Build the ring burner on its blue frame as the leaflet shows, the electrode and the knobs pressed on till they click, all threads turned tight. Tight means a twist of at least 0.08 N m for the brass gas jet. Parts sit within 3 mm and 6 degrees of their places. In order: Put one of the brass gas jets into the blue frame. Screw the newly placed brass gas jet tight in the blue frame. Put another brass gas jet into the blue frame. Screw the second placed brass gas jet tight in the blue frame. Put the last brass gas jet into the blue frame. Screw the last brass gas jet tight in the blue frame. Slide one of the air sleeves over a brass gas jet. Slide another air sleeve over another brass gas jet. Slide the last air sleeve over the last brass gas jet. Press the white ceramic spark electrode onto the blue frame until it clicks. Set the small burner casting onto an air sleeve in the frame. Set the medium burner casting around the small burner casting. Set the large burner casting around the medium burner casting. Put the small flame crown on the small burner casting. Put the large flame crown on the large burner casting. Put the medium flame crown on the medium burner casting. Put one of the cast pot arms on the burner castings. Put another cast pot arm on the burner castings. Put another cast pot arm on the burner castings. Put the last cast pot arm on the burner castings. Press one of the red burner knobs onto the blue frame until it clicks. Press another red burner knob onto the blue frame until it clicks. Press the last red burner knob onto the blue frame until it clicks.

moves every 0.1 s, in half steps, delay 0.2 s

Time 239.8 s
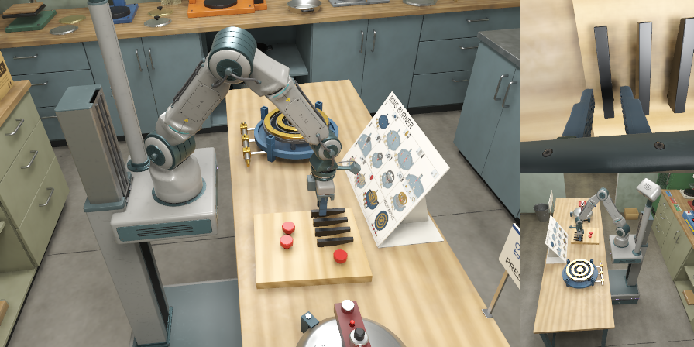C537 R536719489500600499504499400028e481591479

R500508500e506506495
R500504500e502504500
Re502502500
R500500500500500500472
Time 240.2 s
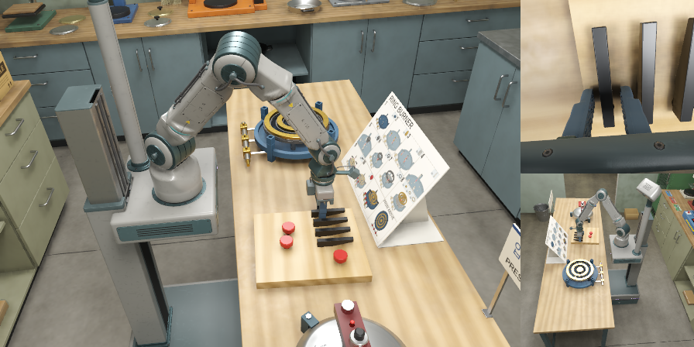C537 R536722489501600499503499400028e483593478

hold
hold
hold
hold
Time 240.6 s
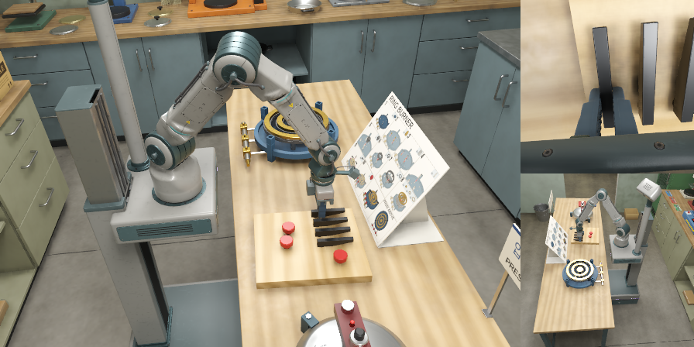C537 R536722489501600499503499400011e483593478

hold
R500476500
R500448500
R501422506500494500500
R502412516502488500500
R506428538500472500500
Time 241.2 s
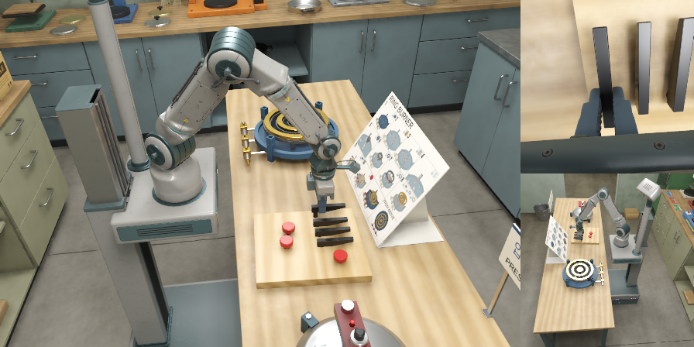C537 R536715489501600499504499400011e480591478

R510454559500454500500
R515476585500436500500
R518484597500426500500
R517488605500422500500
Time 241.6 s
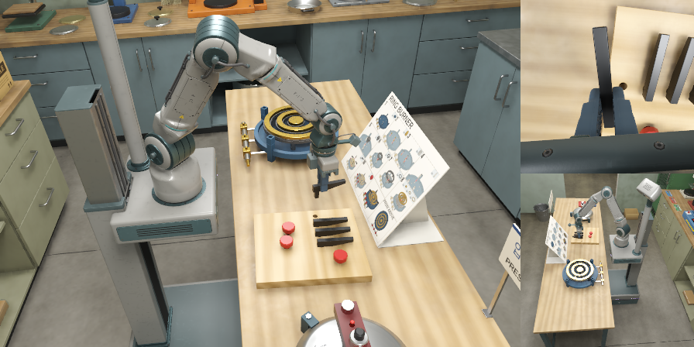C537 R537702498501600500528499404011e472585481

R517488607500420500500
R517486607502418500500e539524510
R517486607502418500500e543528510
R517486607500420500500e548532517
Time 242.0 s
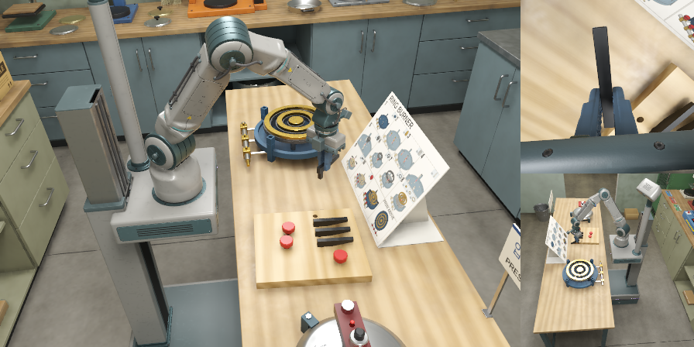C537 R541699520501600500576499435011e478587485

R517486607500420500500
R515486607500418500500
R515488605502418500500
R517488607502420500500
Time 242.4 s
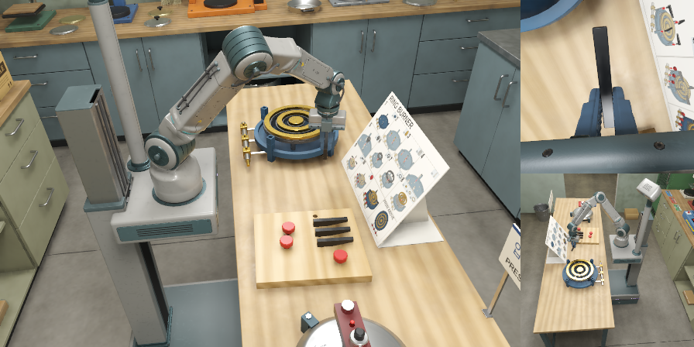C537 R545696543500600500599500489011e488594489

R517486607502420498500
R516486603500422498500
R513488593500428500500
R512490575500442500500e534542541
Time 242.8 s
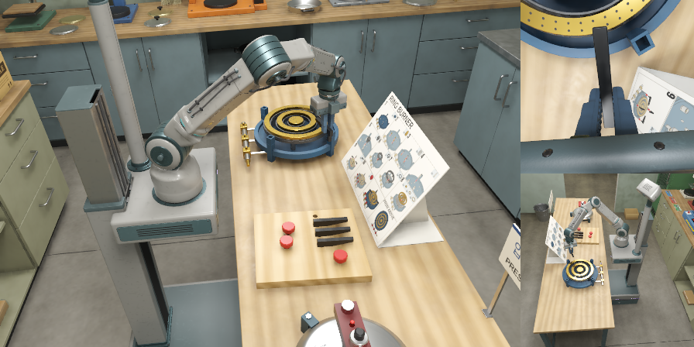C537 R548694565501600500589499546011e499602497

R510492555502458500500
R505494530502476498500
hold
hold
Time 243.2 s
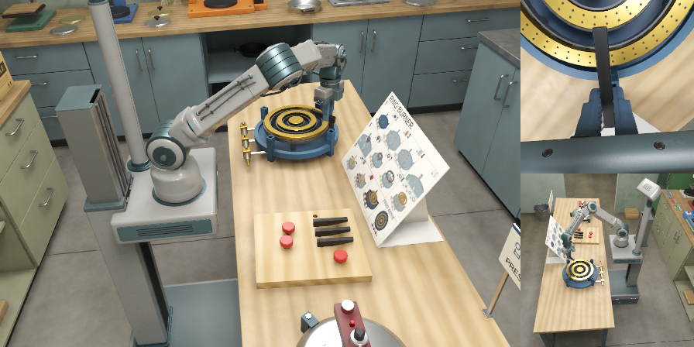C537 R550692579500600500567500574011e506611506

hold
R498510500
R498520502
R498524500
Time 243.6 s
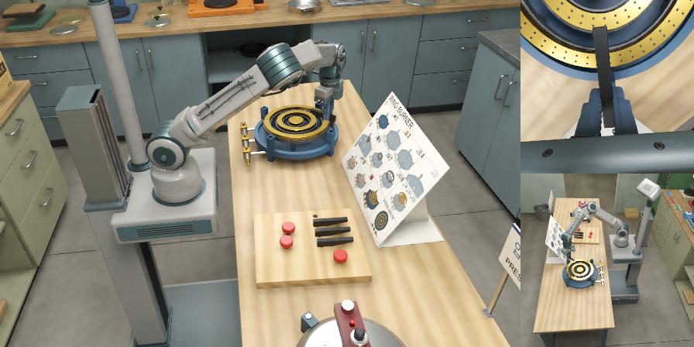C537 R551692580501600501564499577011e506611507

R500522500500500502500
R500522500
R500524500
R500524500
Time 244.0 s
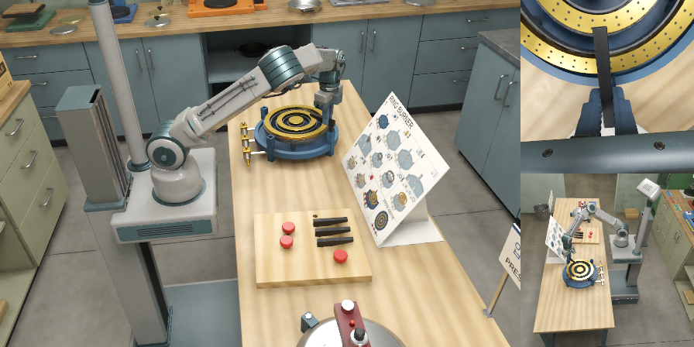C537 R550697580501600501564499577011e507613507

R500522498
R500514498
hold
hold
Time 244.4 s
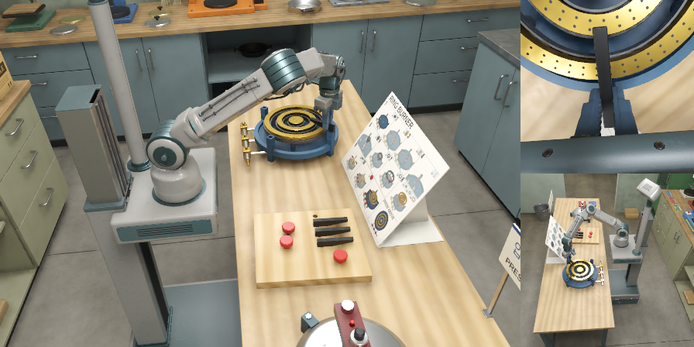C537 R551702580500600501564499577011e509615508

hold
R500500500500500500514
hold
hold
hold
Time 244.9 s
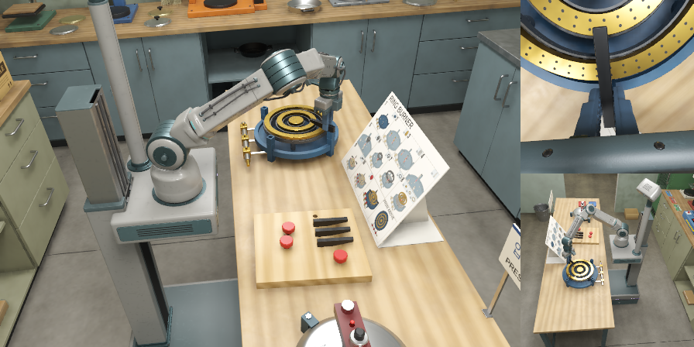C537 R551703580500600501564499577025e509615508

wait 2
R500472500
R500444496500502500500
R496434482500512500500
R494446460500526500503e473462469
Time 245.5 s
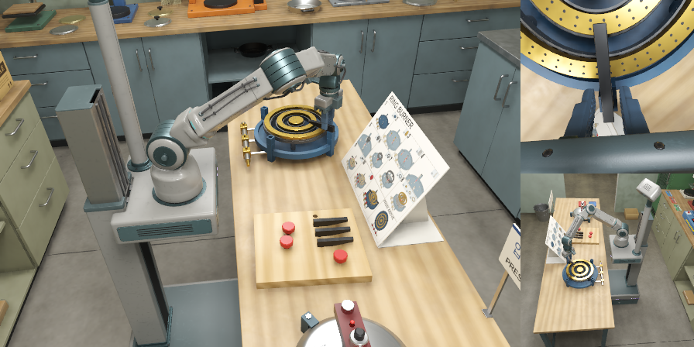C537 R551699580500600501564499577025e509615508

R491476433500546500500e469460451
R489504407500564500500e462458442
R487520387500578500500e454456438
R484526377500584502500
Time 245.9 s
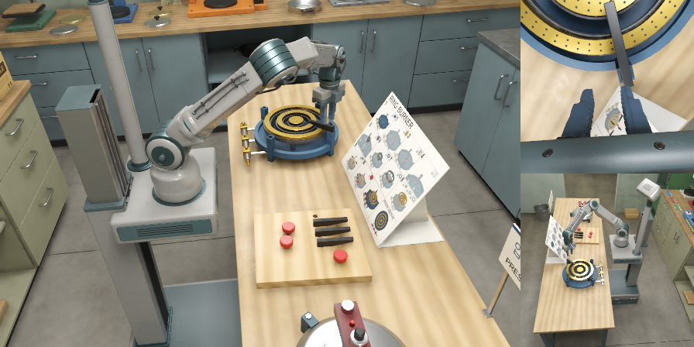C537 R549691570501600501581499559028e503607502

R481528373500586502500
R483528373498588500500
R483528373498588500500
R483528373500588500500
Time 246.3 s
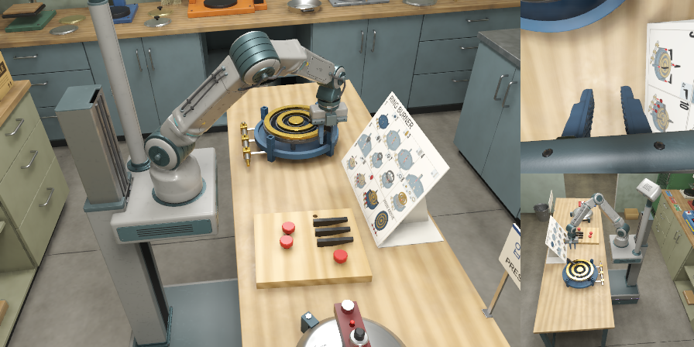C537 R545696544501600501600499502028e492597490

R483528373500588502500e458478466
R483528373500586502500e465484467
R483528373500586500500e469488473
R483528373498586500500e473490477
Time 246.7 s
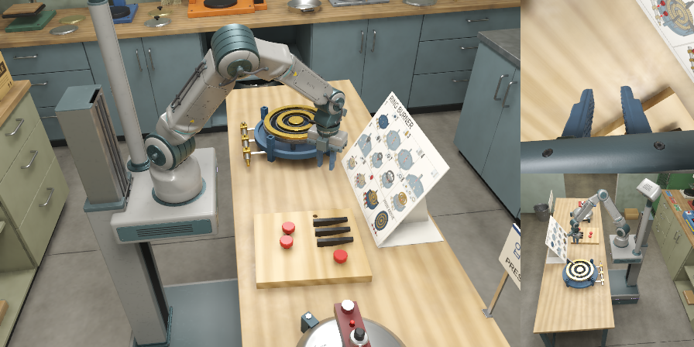C537 R542702518501600501581500442028e482591483

R484526379498584500500e480496478
R486524385500580500500
R487520407500566500500
R491516431500548500500
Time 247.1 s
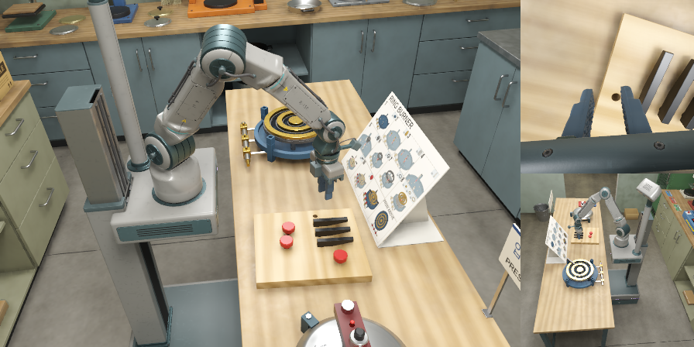C537 R538708492501600500532500405028e476589477

R496508464498524500500
R499502488
hold
hold
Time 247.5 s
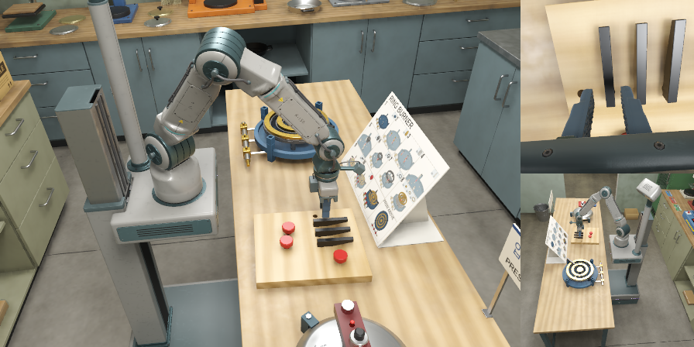C537 R536711479501600500503500400028e474589474

R500512498500500500500
R498526498
R498538498
R498542498
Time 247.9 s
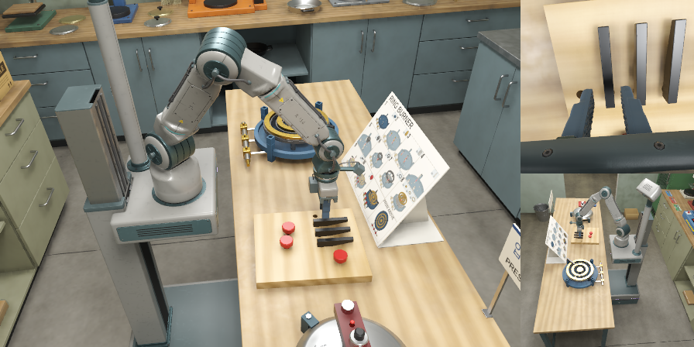C537 R536712479501600499504499400028e475589474

R498536498
R500526500500500500500
R500516500
R500508500
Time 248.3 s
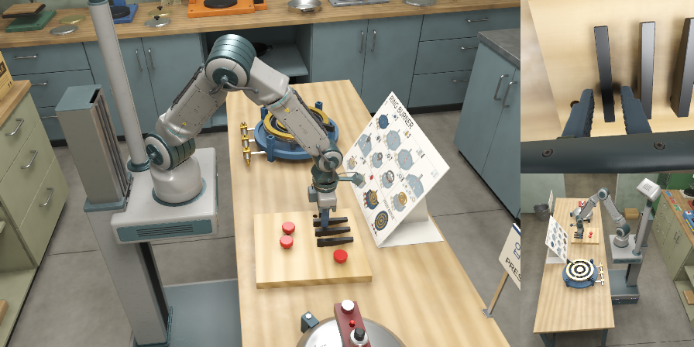C537 R536720479501600500504500400028e480593473

R500502500
hold
R500500500500500500472
hold
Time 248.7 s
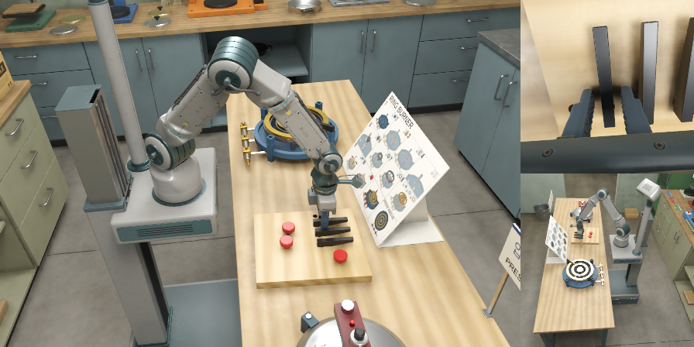C537 R536722479501600500504499400028e481594473

hold
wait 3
R500474500
R500444502
R501416508500494500500
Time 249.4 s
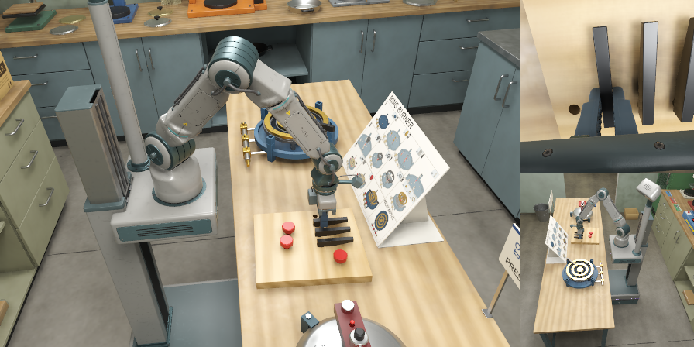C537 R536722479501600500504499400011e481594473

R500408522500484500500
R503428546500464500500e465474516
R505456572500444500500
R507476592500428502500
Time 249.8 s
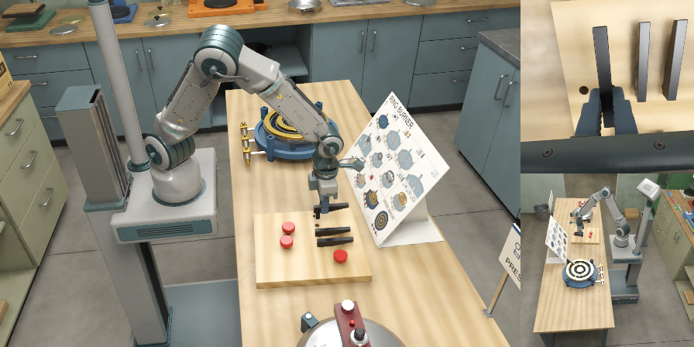C537 R536707481501600499509499400011e472587476

R507480608500418502500
R508480614500414500500
R507480612500414500500
R507480612502414500500e531514509
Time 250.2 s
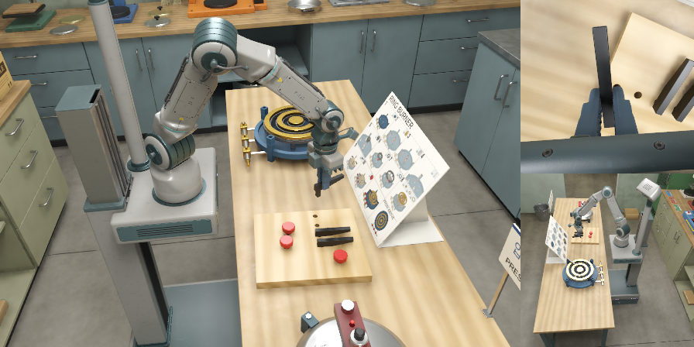C537 R537700499500600499554499416011e472586479

R508480614502414500500e537520508
R507480612500414500500
R508480614500414500500
R508482614502414500500
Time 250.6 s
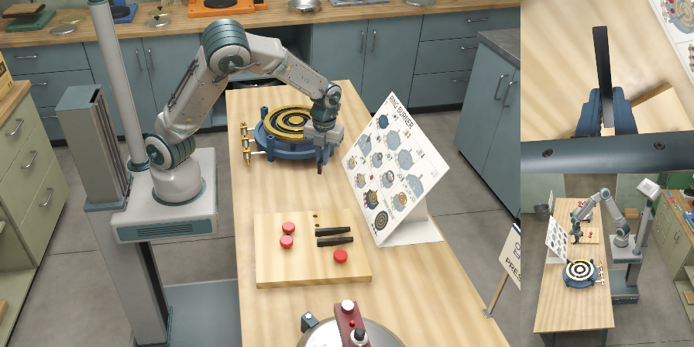C537 R539696523500600500593499464011e478588482

R507482612502414500500
R507480612500414500500
R505480612500414500500
R505480612502412500500e557548544
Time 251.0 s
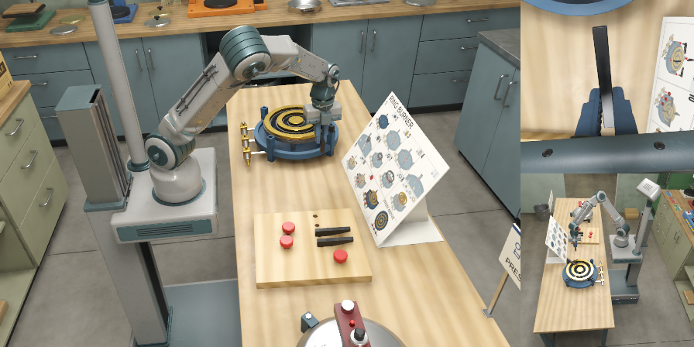C537 R541692547500600500597500526011e488594488

R507482610502414500500e555552551
R508486600500424500500
R504490584500436500500
R501494552502460500500
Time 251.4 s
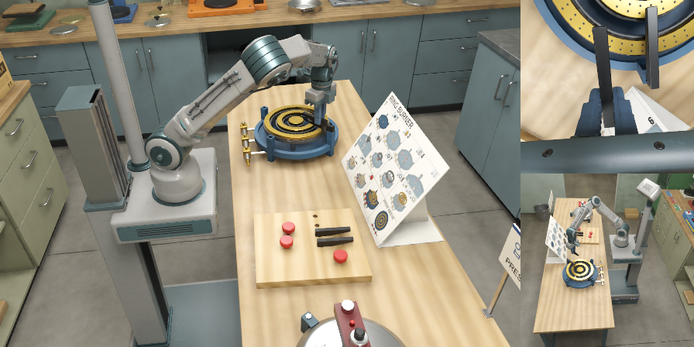C537 R542688570500600500563500578011e500604498

R500498524502480500500
R503498526502476500500
R503500550500460500500
R506506580500440500500
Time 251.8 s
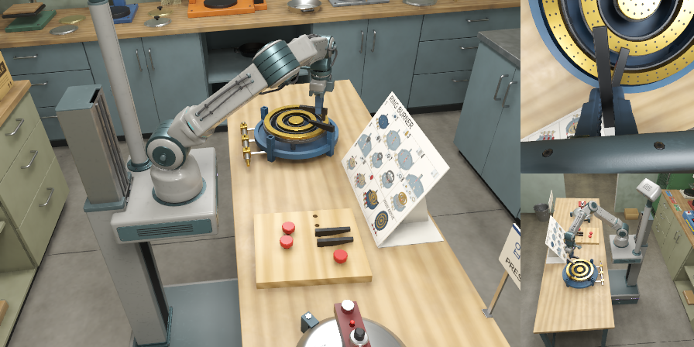C537 R543687582500600500535500594011e505609506

R506510600500426500500
R507512610500418500500e524566594
R505514612500414500500e514568601
R505516608502416500500e505564604
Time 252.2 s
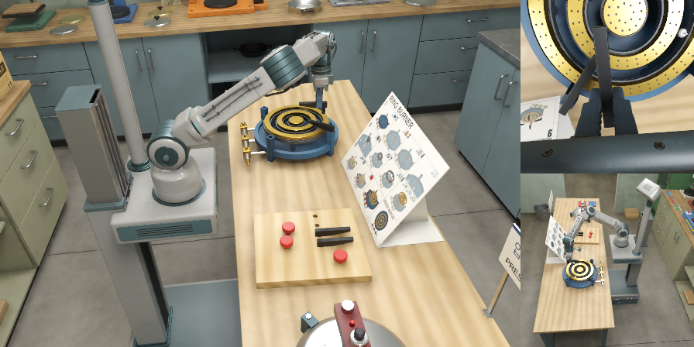C537 R544688597500600500495500600011e509617518

R506514602502422500500e490558603
R506510582502436498500e487548588
R504508560502452498500
R501502532502474500500
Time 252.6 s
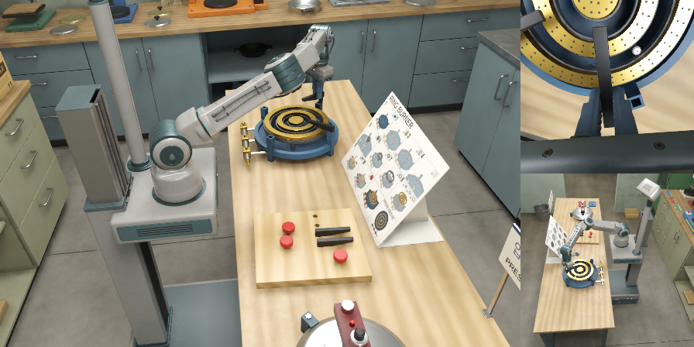C537 R546691620500600500440500580011e511631540

R501500510500490500500
hold
hold
hold
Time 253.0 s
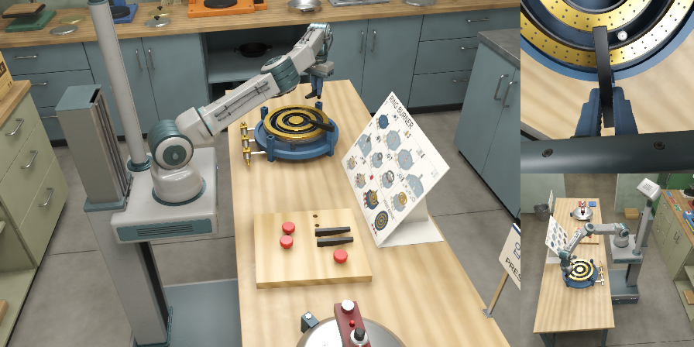C537 R546692628500600500423500564011e508636549

hold
R500508498
R500518498
R500524500
R500522500
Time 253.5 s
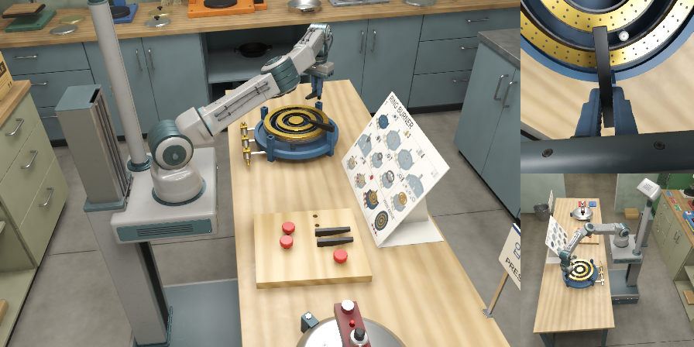C537 R546694628500600500423500564011e509636549

R498522500
R500524498
R500524498
R500522500
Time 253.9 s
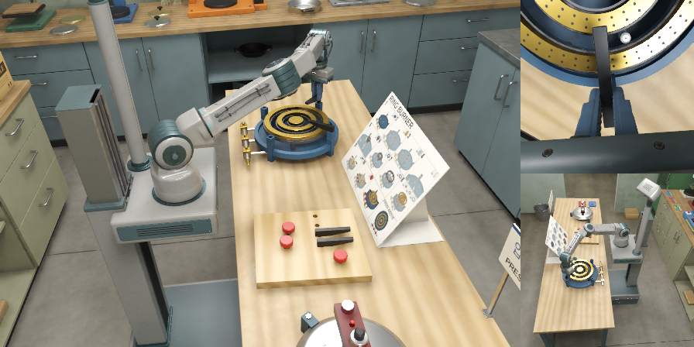C537 R546698628500600500423500564011e509638548

R500512500
R500504500
hold
hold
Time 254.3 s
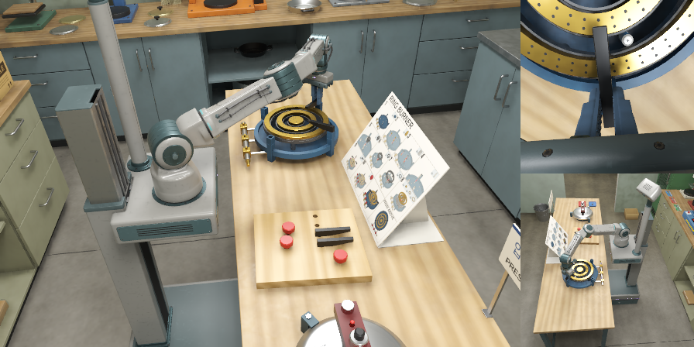C537 R546703628500600500423500564011e510640548

R498500500500500500514
hold
hold
hold
hold
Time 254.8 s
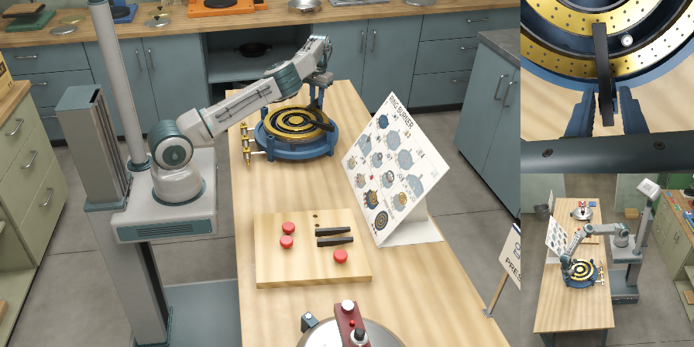C537 R546703628500600500423500564025e510640548

hold
R500472500
R502444496500502500500
R498430482500514500500
R498442460500528500503
R497466434500546500500e515458428
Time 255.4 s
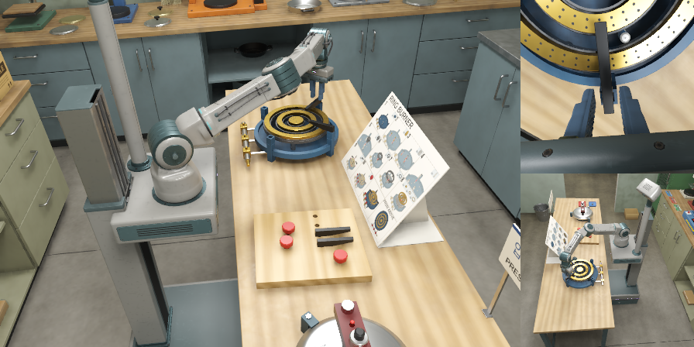C537 R546695628500600500424500565025e509637548

R497490410500562500500e518458404
R495506392500576500500e513452390
R494510382500584500500e503446387
R492510378500588500500e491444390
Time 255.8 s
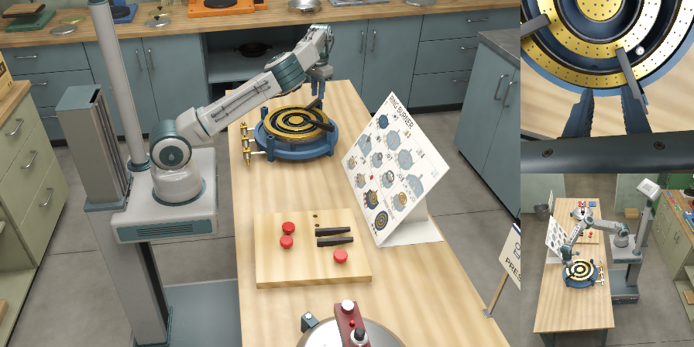C537 R546690613501600500453500588028e511628535

R492510378500588502500e482446397
R492512380500588502500e472448406
R494512380498588500500e465448413
R494514380498586500500
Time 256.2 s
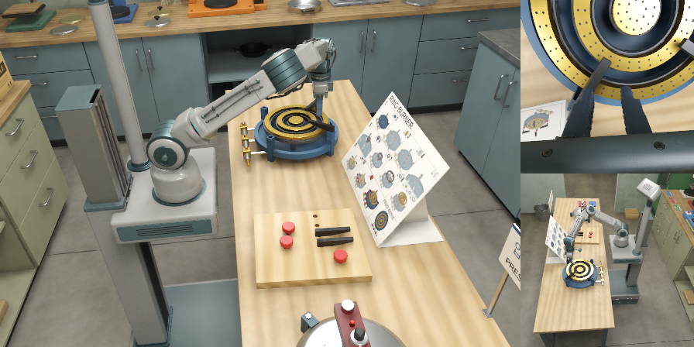C537 R544692587501600500514500599028e509616511

R494514380500586500500
R494516380500588500500
R494518378500588500500
R494520380500586502500
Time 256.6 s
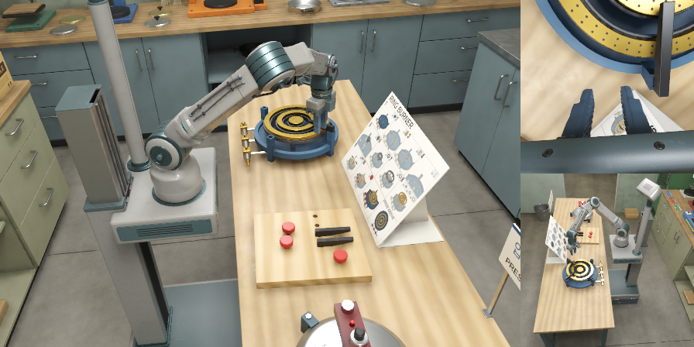C537 R542695562501600500570499572028e501605494

R494520380500586502500e449468453
R494520380500586500500e452470461
R492520380498586500500e452472467
R492518380498586500500
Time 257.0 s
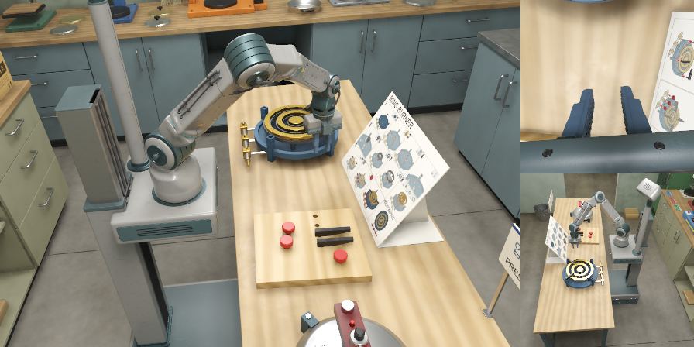C537 R541700537501600500599499517028e489597484

R494520380500586500500
R494520378500588500500
R494520378500588500500
R494518380500586500500
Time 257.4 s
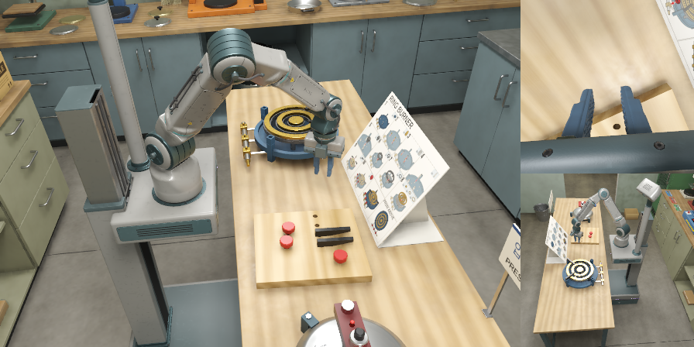C537 R539704512501600500590499455028e480591477

R494520380500584500500e481500474
R494520384498582500500e487504473
R495518392498578500500
R495514412500564500500
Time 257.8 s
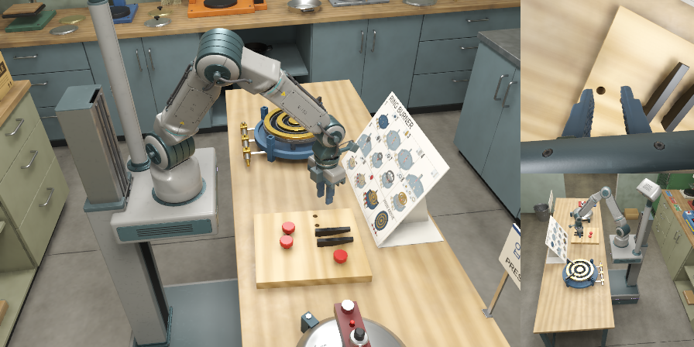C537 R538707489501600500553500415028e474589473

R495510434500548500500
R496506464500526500500
hold
hold
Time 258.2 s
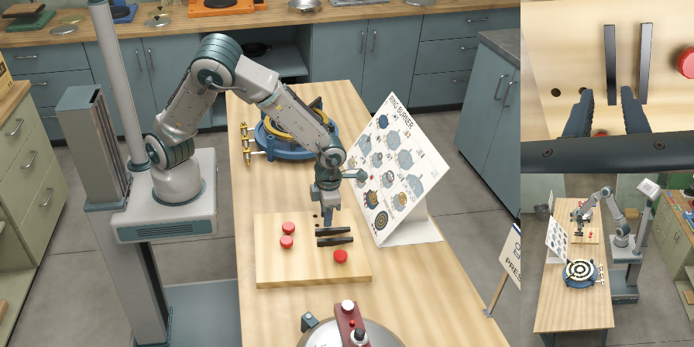C537 R536711469501600500505500400028e473591469

hold
R502512500
R502524500
R500536500
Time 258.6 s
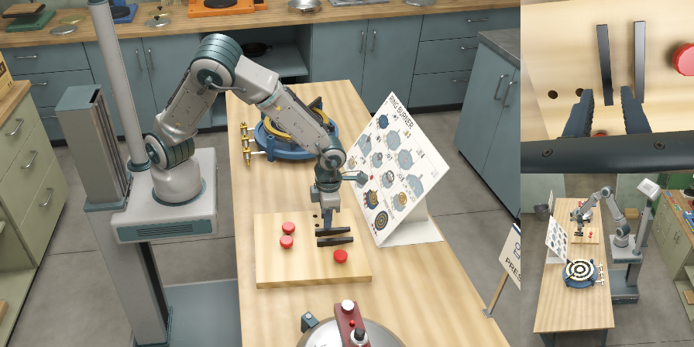C537 R536711469501600500504500400028e473591468

R500540500
R500538500
R500528502
R498516500500502500500
